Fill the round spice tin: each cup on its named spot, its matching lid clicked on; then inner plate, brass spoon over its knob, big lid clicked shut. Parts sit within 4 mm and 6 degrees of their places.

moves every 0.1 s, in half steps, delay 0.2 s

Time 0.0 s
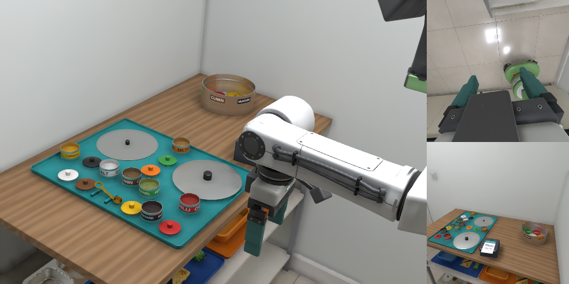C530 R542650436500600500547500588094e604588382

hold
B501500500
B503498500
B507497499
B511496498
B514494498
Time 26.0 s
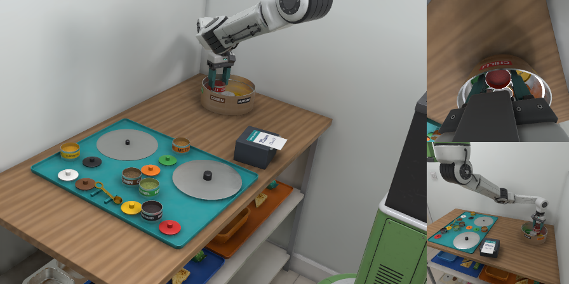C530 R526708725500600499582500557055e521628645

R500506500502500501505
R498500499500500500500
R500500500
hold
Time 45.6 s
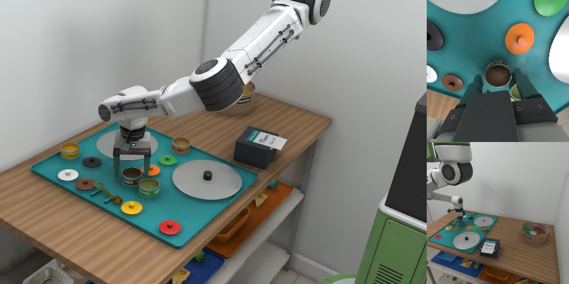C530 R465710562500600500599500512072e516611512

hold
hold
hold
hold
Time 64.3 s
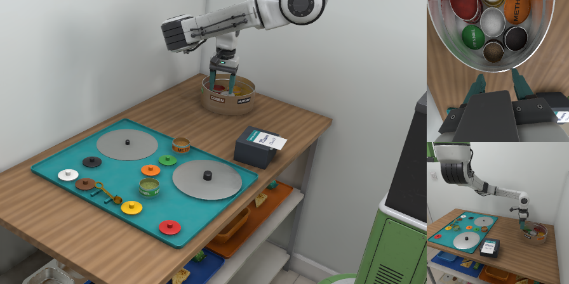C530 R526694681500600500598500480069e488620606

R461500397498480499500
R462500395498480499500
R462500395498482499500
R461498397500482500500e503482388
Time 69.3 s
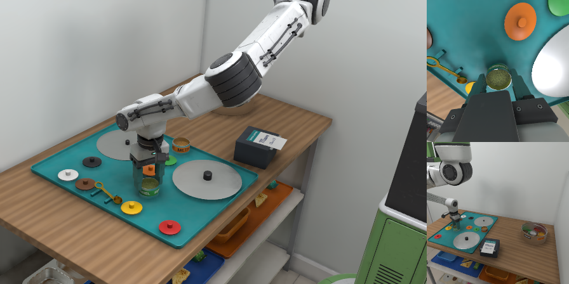C530 R478708553500600500582500557055e524602503

R520430574498496499500e465466512
R523446591501492498500e458486522
R525462601501486498500e450506534
R526472603500482500500
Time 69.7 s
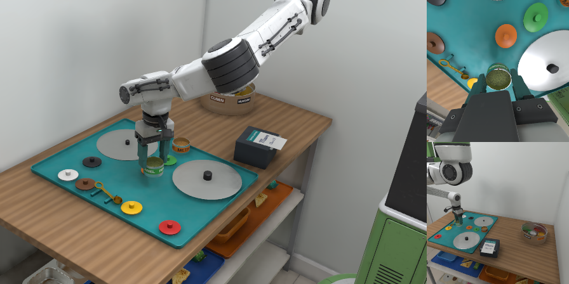C530 R481694565500600500581500559055e518595505

R527480606500478500500
R528486607500478500500
R528492607500478500500
R528494607500478500500e444542575
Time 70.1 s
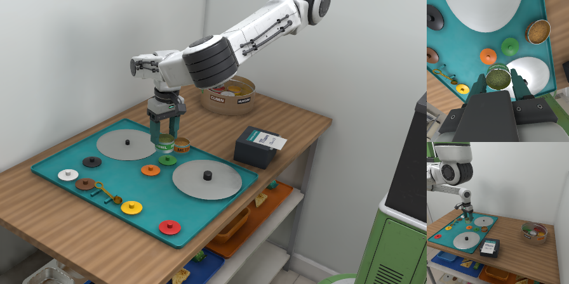C530 R486689587500600500572500570055e507601515

R528496609500478500500e447544583
R528498609500478500500e453548588
R528500607502478501500e459546594
R528500607502478501500e462542597
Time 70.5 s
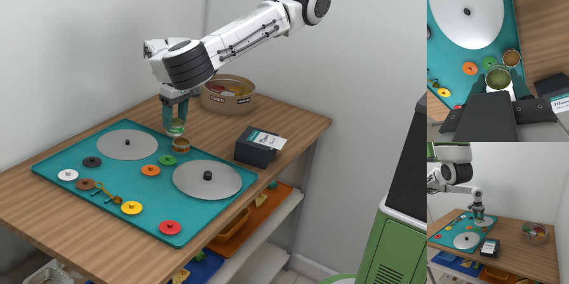C530 R492688610500600499560500580055e496611532

R528500607500478500500e468540602
R528500609501478498500e476538606
R526498608502478501500e482534607
R527498606502478501500e487532609
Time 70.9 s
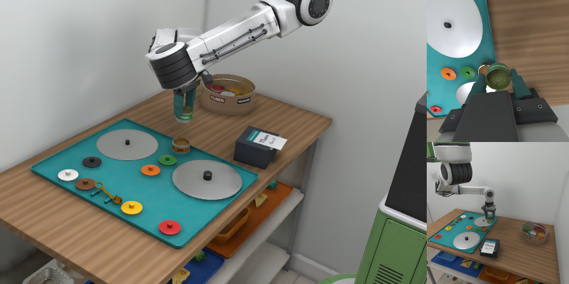C530 R498688632500600499546500589055e489619554

R528498607500478500500e494526610
R528500607500476500500e500522611
R528500607502476501500e505516609
R528500607502478501500e510512609
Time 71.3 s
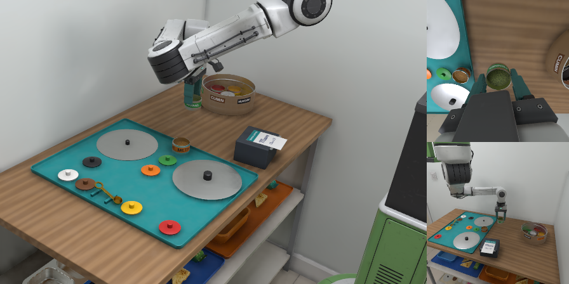C530 R504688655501600499531501595055e487625578

R526498608502478501500e514506609
R526498608502478501500e519502607
R526498608502478501500e525498605
R528498607502478501500e530492603
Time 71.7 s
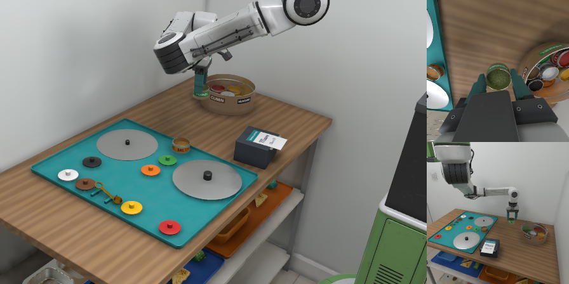C530 R510688678500600499514501599055e490626601

R527498606502478501500e536488601
R525498601502480501500e538484596
R517498579502484501500
R512498554502490501500
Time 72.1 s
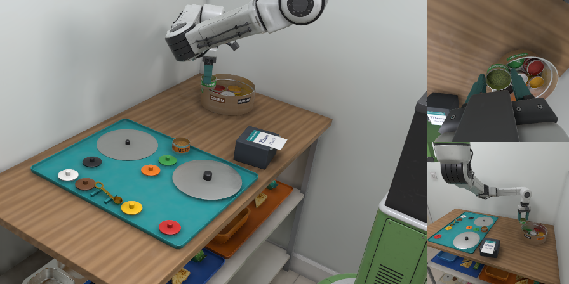C530 R516688700500600499498501600055e498624623

R503498526
R500498509502498501500
hold
hold
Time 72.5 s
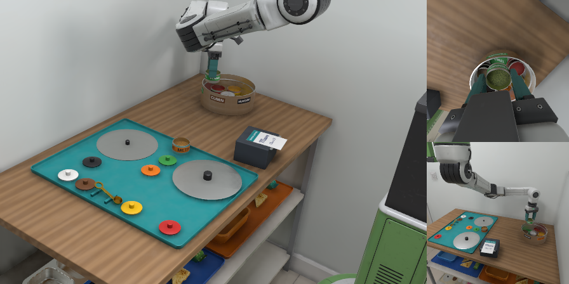C530 R518688710500600499492501600055e501623629

hold
R501512498
R503528499
R504546500
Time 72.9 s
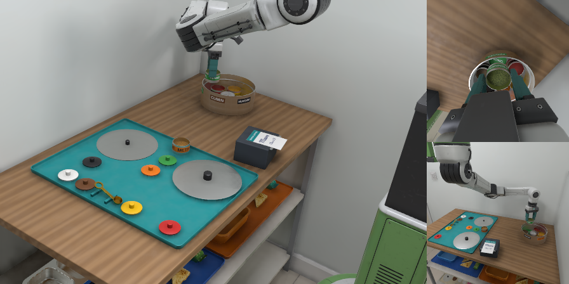C530 R518689710500600500491500600055e501623629

R503558499
R501562498
R498562499e516516503
R497552501
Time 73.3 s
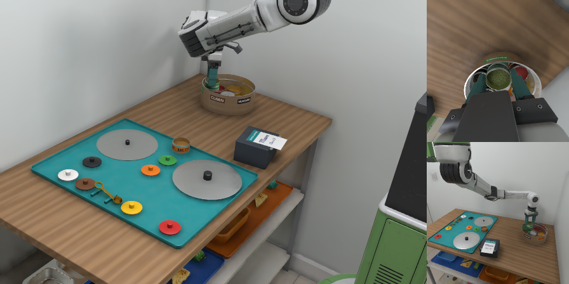C530 R518700710500600500491500600055e505628629

R498542499
R500528500
R500516500500500500510
R500508500500500500504
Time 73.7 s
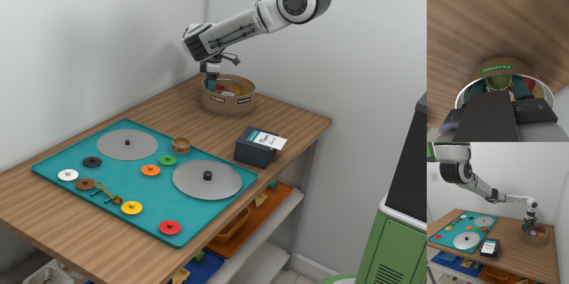C530 R518710710500600500491500600055e508631630

hold
R500500500
hold
hold
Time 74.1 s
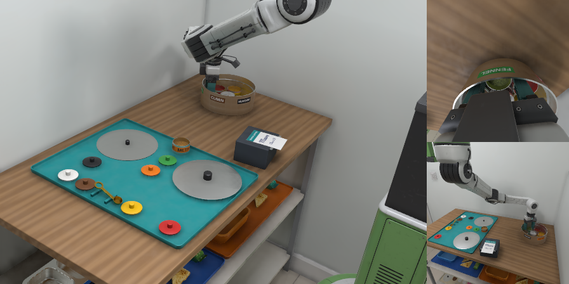C530 R518711710500600500491500600059e508631630

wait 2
R500482500
R501458498
R499426497
R499412488500500500513e463470484
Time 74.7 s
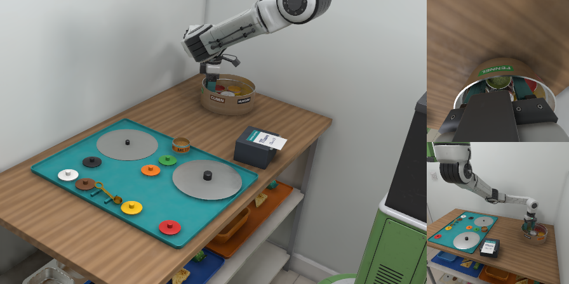C530 R518707710500600500491500600059e507630630

R489434453
R480474413
R477496391
R479500388e468520391
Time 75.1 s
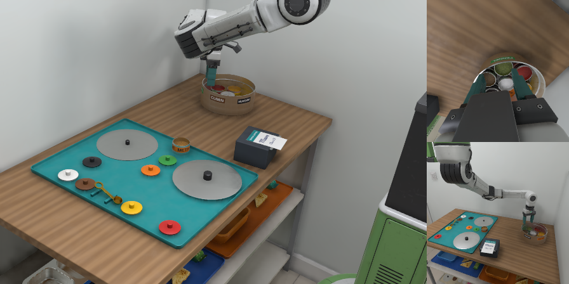C530 R516694700500600500491500600059e498628619

R479502388e473514389
R477502387e480510388
R477502387e488508387
R477500387e492504387
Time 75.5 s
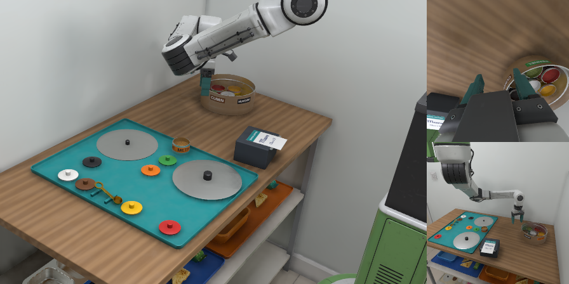C530 R511694677500600501491499600072e493632596

R477502387e499500386
R477502387e504496386
R476504389e511490385
R476506389e516486388
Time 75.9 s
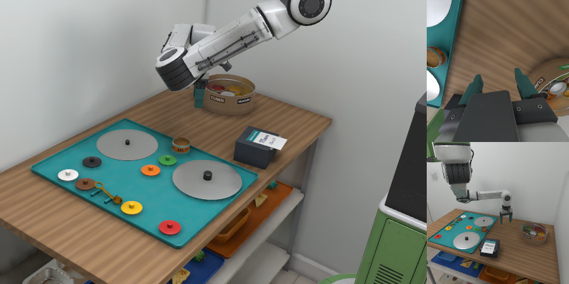C530 R506694654500600501491499600072e492632572

R476506389e522480389
R477510387e527476389
R478514389e533474394
R478520398e538476407
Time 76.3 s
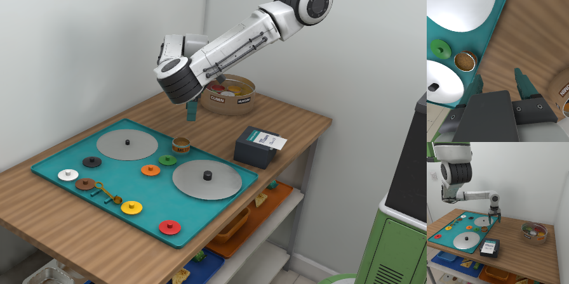C530 R501696630500600500491500600072e497628548

R485524426e531484435
R493524454
R496516480
hold
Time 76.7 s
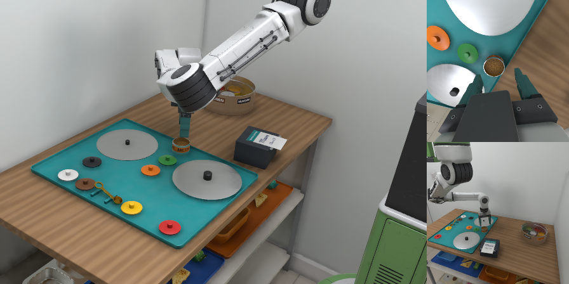C530 R498700614500600500491500600072e503624533

hold
R500500500
hold
R500504500
R502514501
R504526502
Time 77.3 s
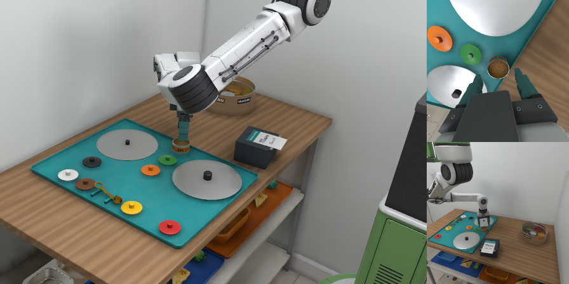C530 R498701613500600500491500600072e504625533

R504538502
R502538501
R500528500
R500514500
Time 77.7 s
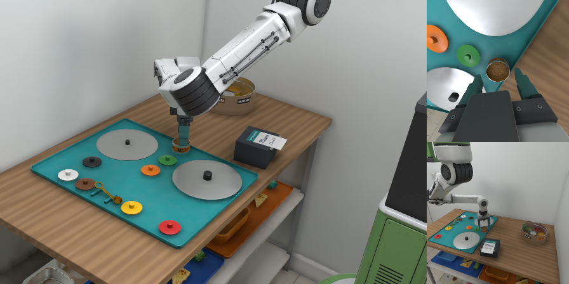C530 R498708613500600500491500600072e505628534

hold
hold
R500500500500500500473
hold
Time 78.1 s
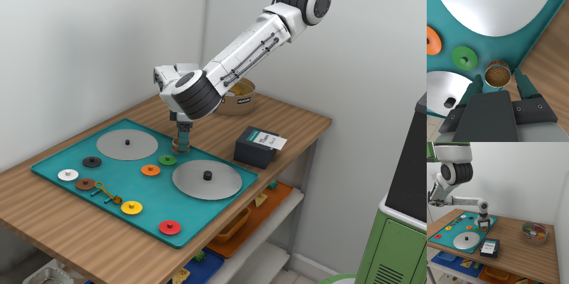C530 R498711613500600500491500600072e506629534

hold
hold
hold
hold
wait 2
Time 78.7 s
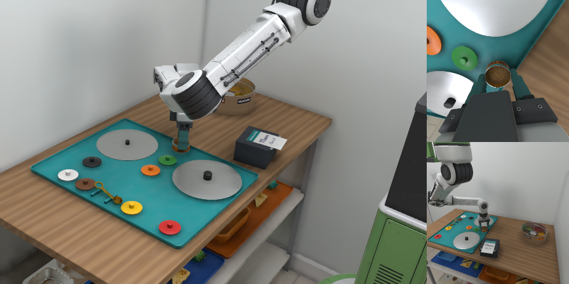C530 R498711613500600500491500600055e506629534

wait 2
R502482501
R504462506
R513440524
R525426545e469488532
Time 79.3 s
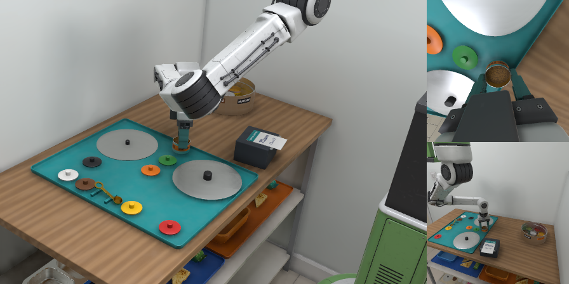C530 R498707614500600500491500600054e505628534

R537430567e462498555
R546446580e464512576
R551462589e469524592
R551472593e474526601
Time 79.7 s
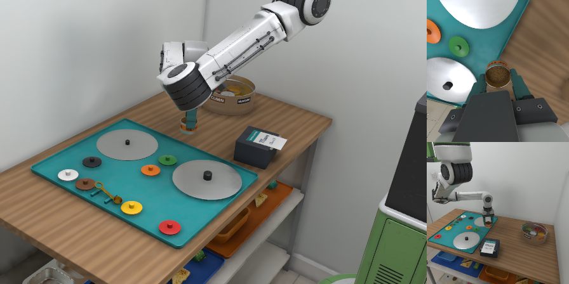C530 R505693627500600500491500600054e498628545

R552480594e482528607
R554486595e490526608
R554490595e495522611
R553494597e502520612
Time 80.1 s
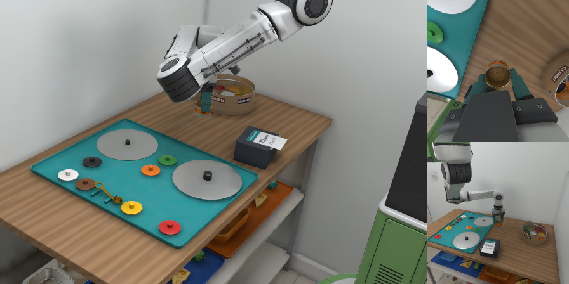C530 R516689646500600499491501600054e494633567

R553498597e509518611
R554498595e514512609
R554500595e519506607
R553500597e525500605
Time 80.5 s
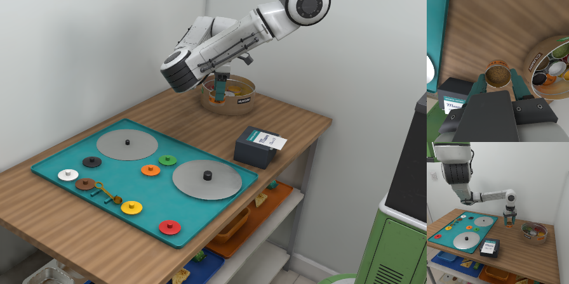C530 R528688667500600499491501600054e496637591

R552500596e528496602
R552498596e531490602
R552498596e536486600
R553498597e542482598
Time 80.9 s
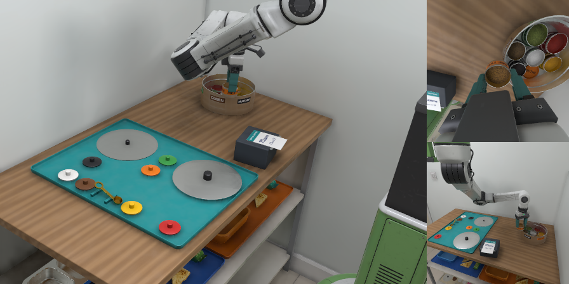C530 R539688687500600499491501600054e502636613

R552498596e546478593
R548498590e547476587
R537498571e538480565
R523498549e527486542
